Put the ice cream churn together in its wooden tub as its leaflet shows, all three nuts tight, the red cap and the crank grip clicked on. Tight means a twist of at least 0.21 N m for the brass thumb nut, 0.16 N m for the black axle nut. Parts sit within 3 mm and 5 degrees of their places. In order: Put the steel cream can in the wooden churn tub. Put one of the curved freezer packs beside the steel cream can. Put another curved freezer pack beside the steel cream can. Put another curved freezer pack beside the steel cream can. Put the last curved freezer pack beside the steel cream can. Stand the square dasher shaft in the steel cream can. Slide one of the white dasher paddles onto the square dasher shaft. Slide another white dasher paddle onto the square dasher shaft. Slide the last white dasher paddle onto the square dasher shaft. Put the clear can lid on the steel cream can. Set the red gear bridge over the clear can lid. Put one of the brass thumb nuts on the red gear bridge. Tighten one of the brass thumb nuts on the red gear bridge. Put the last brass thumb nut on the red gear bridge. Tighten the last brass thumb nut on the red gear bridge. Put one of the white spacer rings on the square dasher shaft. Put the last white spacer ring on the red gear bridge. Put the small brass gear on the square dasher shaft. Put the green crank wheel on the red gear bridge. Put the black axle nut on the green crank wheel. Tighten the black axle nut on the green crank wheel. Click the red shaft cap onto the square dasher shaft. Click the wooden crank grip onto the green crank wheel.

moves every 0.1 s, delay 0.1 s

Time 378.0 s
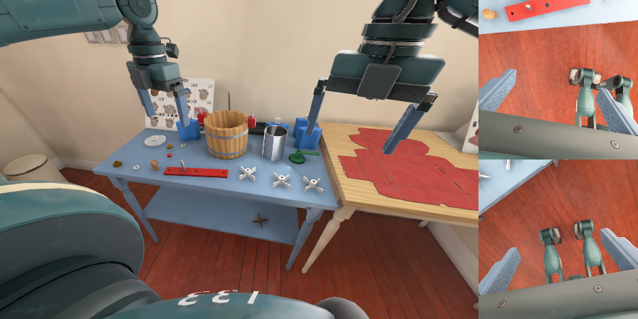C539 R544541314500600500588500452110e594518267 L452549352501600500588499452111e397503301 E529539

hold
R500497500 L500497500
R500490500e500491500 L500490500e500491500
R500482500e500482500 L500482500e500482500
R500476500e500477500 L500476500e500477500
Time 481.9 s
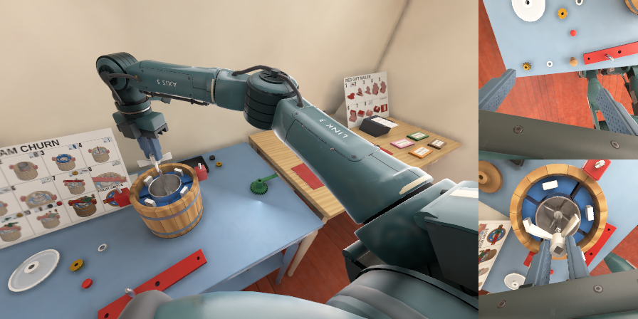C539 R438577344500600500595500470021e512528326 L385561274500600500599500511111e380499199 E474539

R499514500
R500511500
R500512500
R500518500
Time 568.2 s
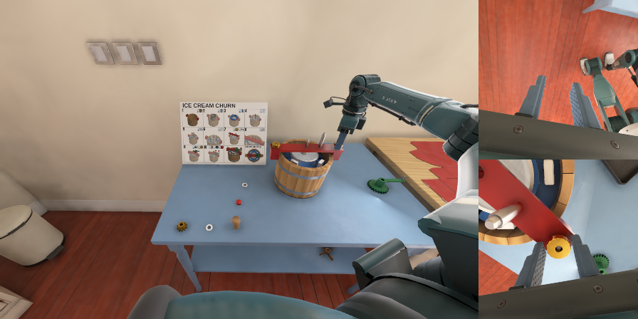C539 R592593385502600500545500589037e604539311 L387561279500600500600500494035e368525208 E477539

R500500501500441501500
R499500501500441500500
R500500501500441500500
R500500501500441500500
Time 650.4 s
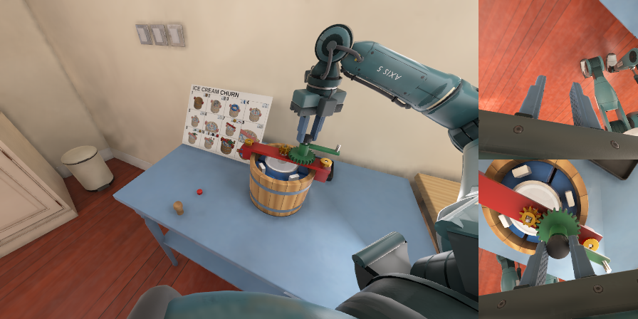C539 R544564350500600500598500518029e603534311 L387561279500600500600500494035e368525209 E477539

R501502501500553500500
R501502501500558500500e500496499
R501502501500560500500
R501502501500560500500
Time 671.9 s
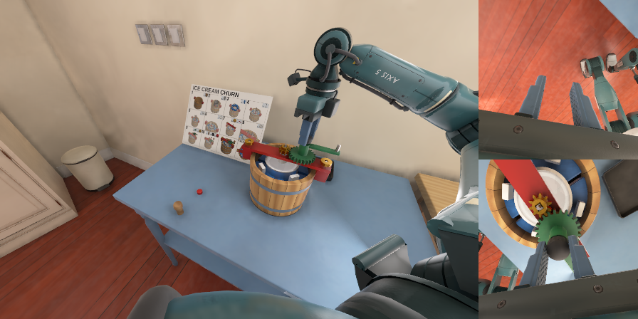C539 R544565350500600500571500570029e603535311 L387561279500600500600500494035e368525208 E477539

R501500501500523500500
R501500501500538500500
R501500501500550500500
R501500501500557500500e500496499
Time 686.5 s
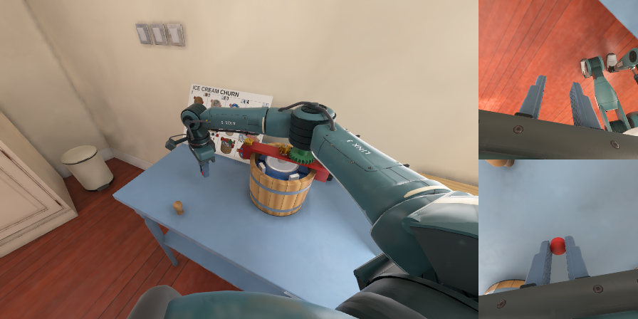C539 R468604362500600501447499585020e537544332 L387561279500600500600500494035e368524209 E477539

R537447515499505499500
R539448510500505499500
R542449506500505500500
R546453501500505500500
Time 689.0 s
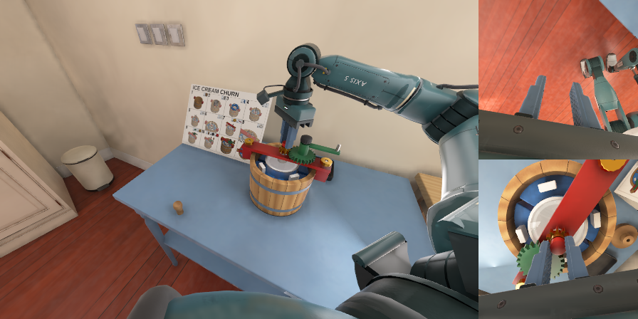C539 R533572356500600501468499595020e596533317 L387561279500600500600500494035e368524209 E477539

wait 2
R501505500
R501503500
R500500500
R500498501
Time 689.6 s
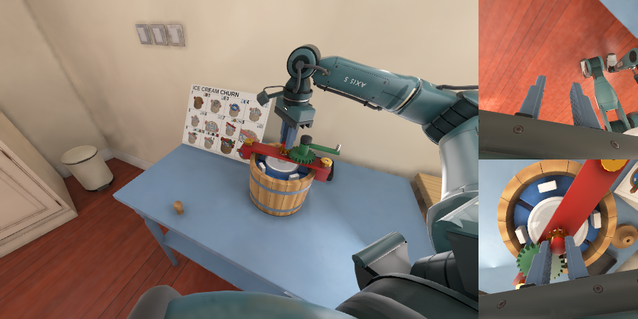C539 R533572356500600501468499595020e596533317 L387561279500600500600500494035e368524209 E477539

hold
R500498500
hold
hold
R500500500
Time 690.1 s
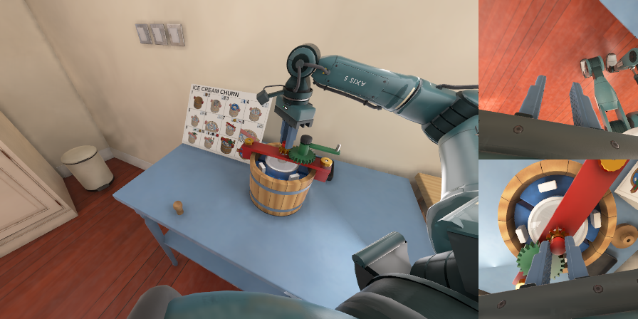C539 R532572356500600500468500595020e596533317 L387560279500600500600500494035e368524208 E477539

R500501500500500500514
hold
hold
hold
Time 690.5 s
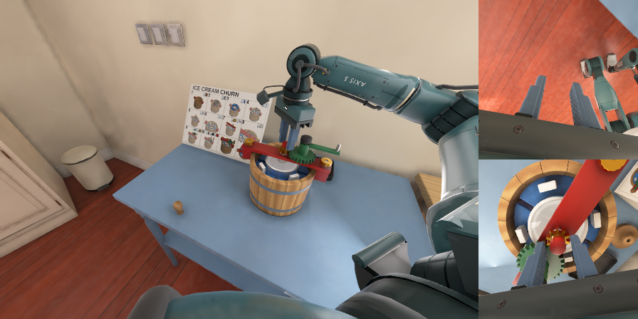C539 R533572356500600500468500595034e596533317 L387560279500600500600500494035e368524208 E477539

R500499500
R500493500
R498486500
R492480498e491489505
R483478495e487486507
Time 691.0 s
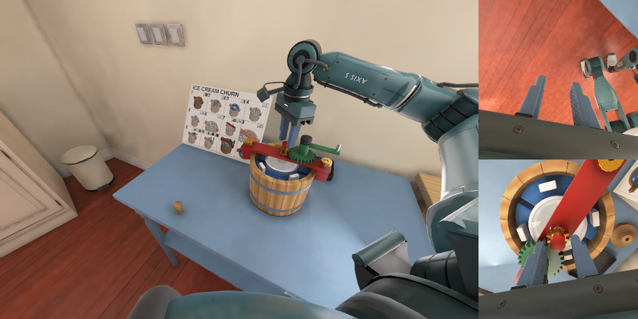C539 R532569356500600500468500595034e595532318 L387561279500600500600500494035e368524208 E477539

R471489492
R461505490
R451520489
R446529487500500500512
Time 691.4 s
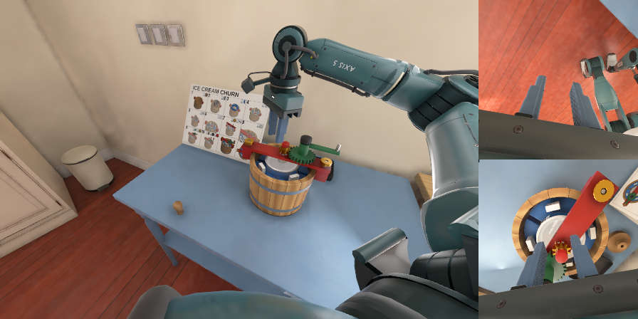C539 R521565353500600500468499595034e588528322 L387561279500600500600500494035e368524208 E477539

R444534486500498500500
R444535486500496500500
R444535487500492500500
R444535487500487500500
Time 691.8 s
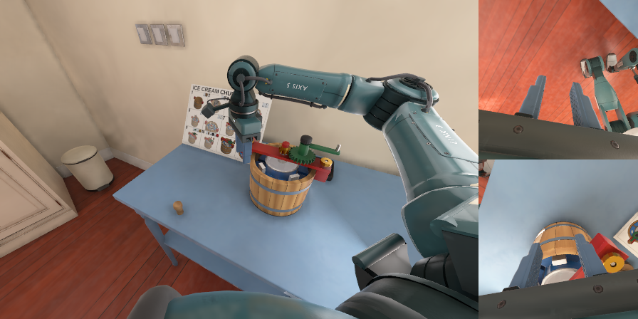C539 R497579347500600500465500594046e570531330 L387561279500600500600500494035e368524208 E477539

R444534487500482501500
R444534486500479501500
R444535487500479501500e446514500
R445534488500480501500
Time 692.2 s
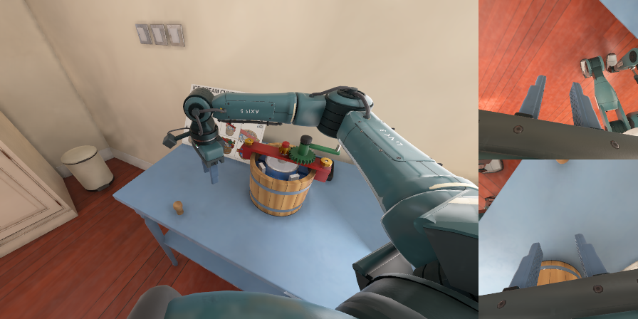C539 R473593341500600500444500583046e548538333 L387561279500600500600500494035e368524208 E477539

R452529489501484501500
R461525491501488500500
R473517494501493500500
R483510497500497501500
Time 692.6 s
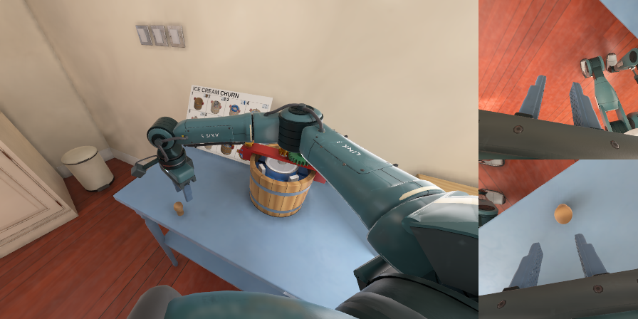C539 R453607336501600500426501567046e528545330 L387562279500600500600500494035e368525208 E477539

R492504499500499501500
hold
hold
hold
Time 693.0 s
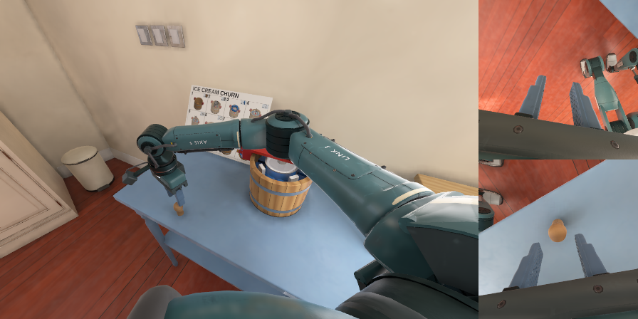C539 R448610334500600500424500565046e523546329 L387562279500600500600500494035e368525208 E477539

hold
R500501500
R499504499
R499509498
R498513498
R499521499
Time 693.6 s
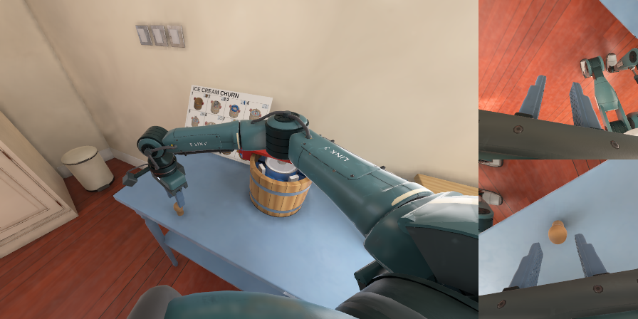C539 R448612334500600500424500565046e523547329 L387562279500600500600500494035e368525208 E477539

R499526500
R500522500
R500512500500500500472
R500504500
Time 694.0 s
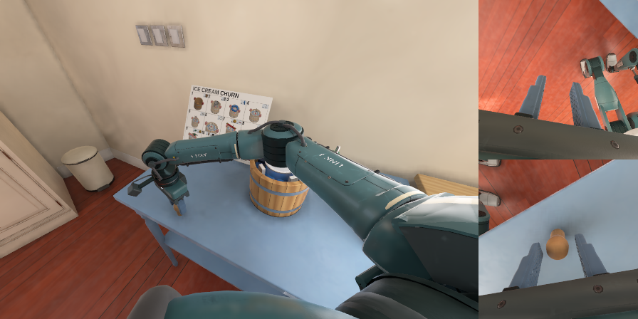C539 R448621334500600500424500565046e522552328 L387562279500600500600500494035e368525208 E477539

R500501500
hold
hold
hold
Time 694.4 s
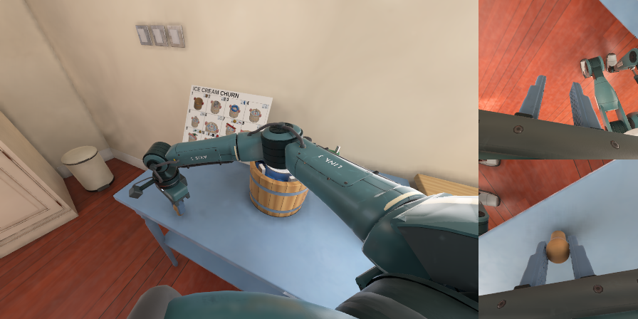C539 R448622334500600500424500565028e522553328 L387562279500600500600500494035e368525208 E477539

R500499500
R502492501
R505483502500501500500
R514469505500502500500
R523458509500503500500
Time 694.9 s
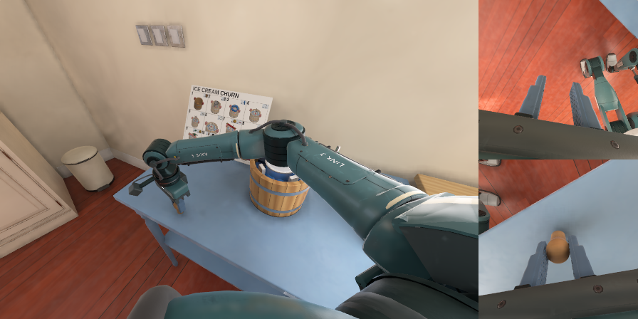C539 R449619334500600500424500565028e523551328 L387562279500600500600500494035e368525208 E477539

R535455512500505500500
R545457514500506500500
R551460515499507500500
R553461515499507499500
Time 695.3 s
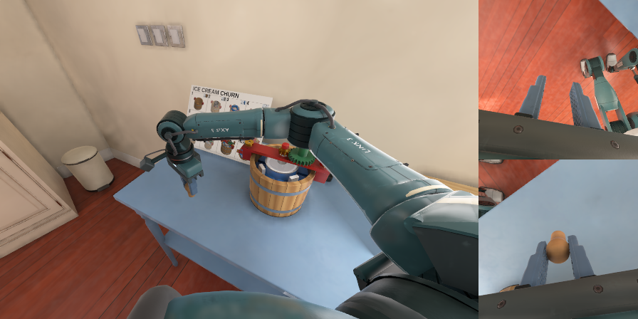C539 R463601339499600501429499570028e538541333 L387562279500600500600500494035e368525208 E477539

R555461513499507499500
R555460511500507499500
R556461508500507499500
R556461507499507499500
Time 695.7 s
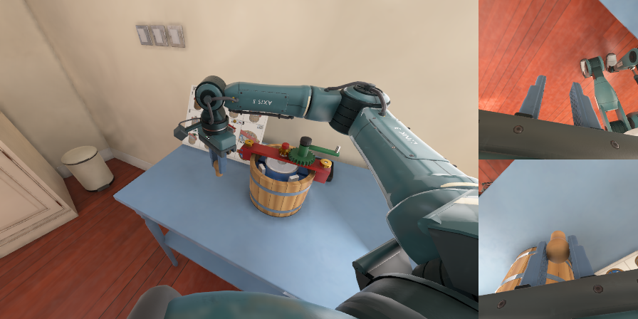C539 R485584345499600501437499577028e560534332 L387562279500600500600500494035e368525208 E477539

R556461505499508500500
R555461503500508500500
R556460501500507499500
R556461500499507499500e539485476
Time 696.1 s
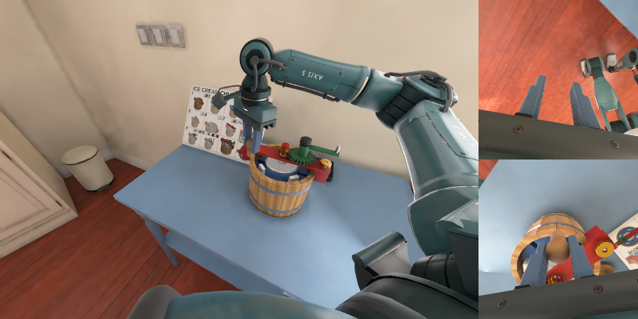C539 R509567347499600501446499584028e580529326 L387562279500600500600500494035e368525208 E477539

R557465497499508500500e539487473
R559470495500508500500e538495472
R560478492500507499500e536504472
R559485491499507499500e534504469
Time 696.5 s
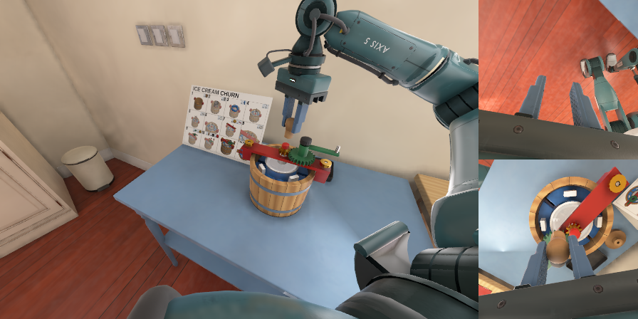C539 R533552347499600501456499590028e597525315 L387562279500600500600500494035e368525208 E477539

R551492491499507500500e530501468
R543496491499506500500e525499470
R533498493500504499500e519499475
R523499495500503500500e512498482
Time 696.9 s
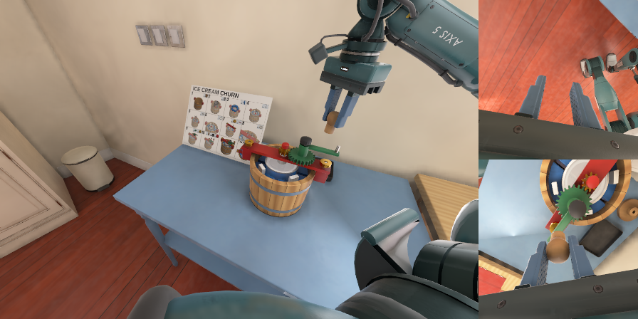C539 R556547343500600500465500594028e610526302 L387562279500600500600500494035e368525208 E477539

R513500497e506499490
hold
hold
hold
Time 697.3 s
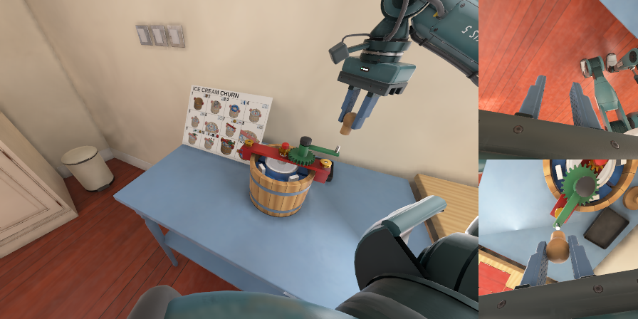C539 R562547341500600500467500595028e613526297 L387562279500600500600500494035e368525208 E477539

hold
R500507500500500499500
R500516500
R500522500
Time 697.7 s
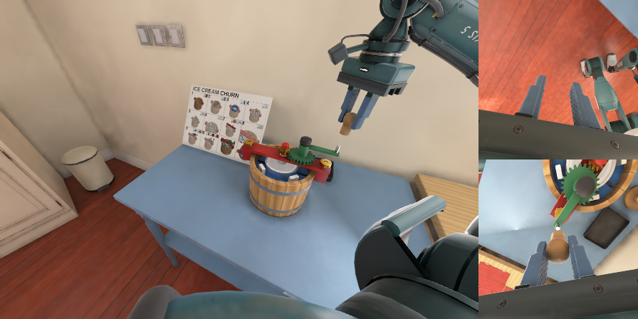C539 R562548341500600500467500595028e613526297 L387562279500600500600500494035e368525208 E477539

R500523500
R500519500
R500514500
R500511500
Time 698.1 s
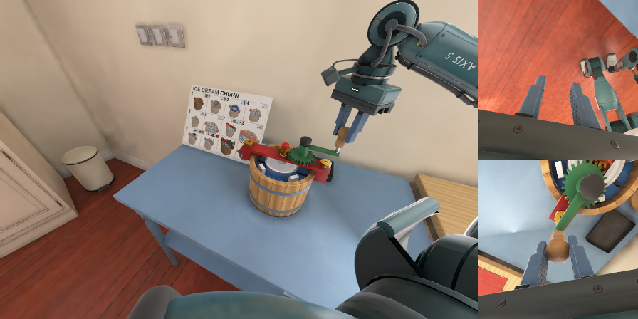C539 R562557341501600500467500594028e615530296 L387562279500600500600500494035e368525208 E477539

R500510500
R500508500
R500506500
hold
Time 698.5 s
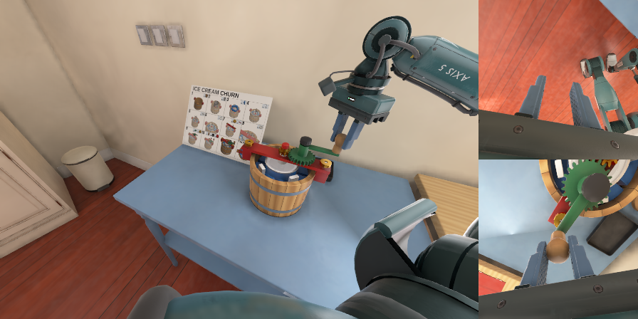C539 R562561341501600500467500594028e616532295 L387562279500600500600500494035e368525208 E477539

R500504500
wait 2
R500502501
R500501501
R500499500
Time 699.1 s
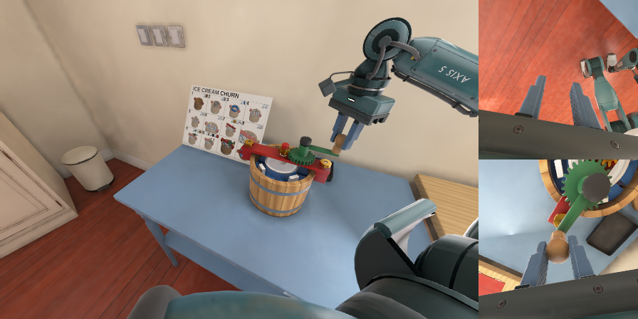C539 R562561342501600501467500594028e616532295 L387562279500600500600500494035e368525208 E477539

R500498500
R500498500
hold
hold
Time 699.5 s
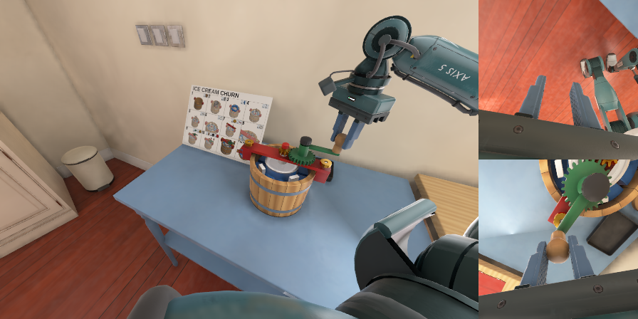C539 R563561341501600500467500594028e616532295 L387562279500600500600500494035e368525208 E477539

R500500500
R500501500500501500514
hold
R500501500
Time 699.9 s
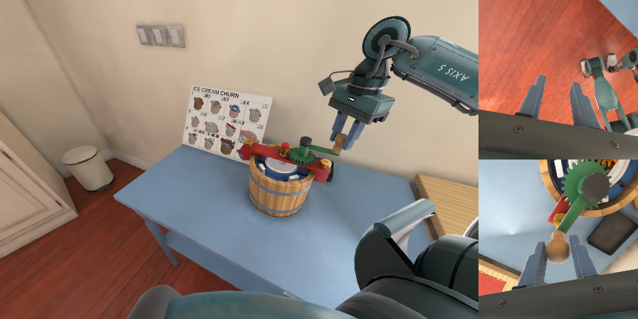C539 R562561341501600500468501595037e616532295 L387562279500600500600500494035e368525208 E477539

hold
R500499500
R499494499
R496487498
R487479494
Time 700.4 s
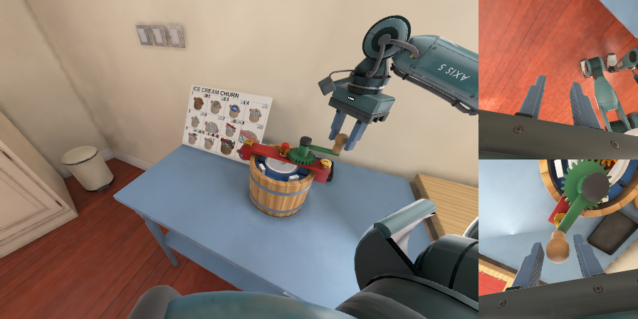C539 R562560341501600500468501595042e615532295 L387562279500600500600500494035e368525208 E477539

R476474488
R466479479e489475508
R461486469
R467493459
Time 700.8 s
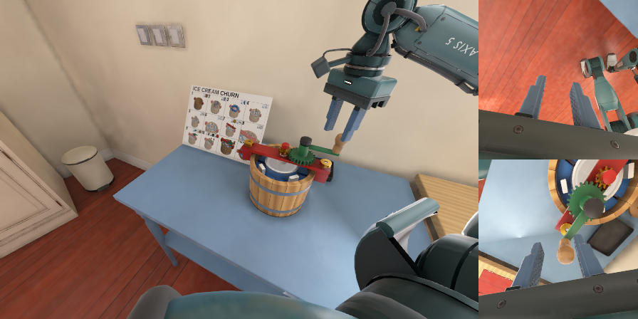C539 R553551336501600500468500595042e612524298 L387562279500600500600500494035e368525208 E477539

R478497451500500501540
R498499447500500501540
R514500448499499501540
R521500460499500501540
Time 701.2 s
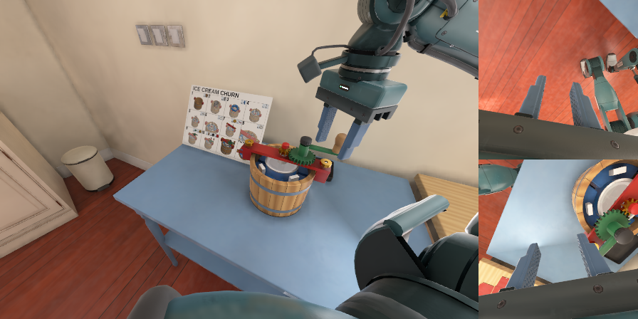C539 R544549317501600501468499595056e612521298 L387562279500600500600500494035e368525208 E477539

R520500472499500500540e513517484
R514500482499500500536e510510486
R507501491e505505491
hold
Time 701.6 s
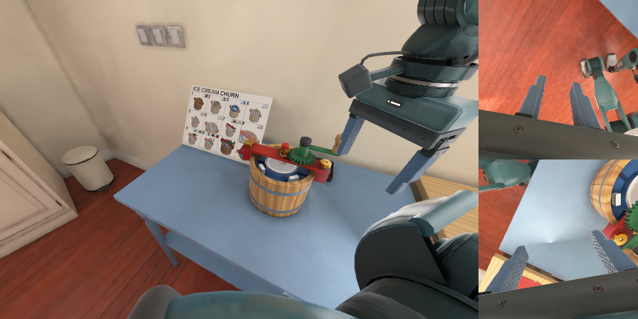C539 R552549303500600501468499595092e617529291 L387562279500600500600500494035e368525208 E477539

R500500500
hold
R500500501
R501500505
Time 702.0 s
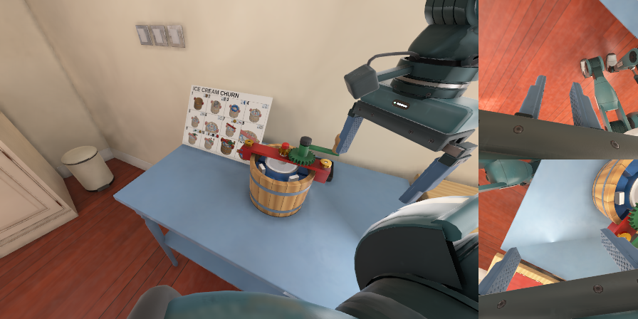C539 R552549303500600500468500595110e618529290 L387562279500600500600500494035e368525208 E477539

R501500506
hold
hold
hold
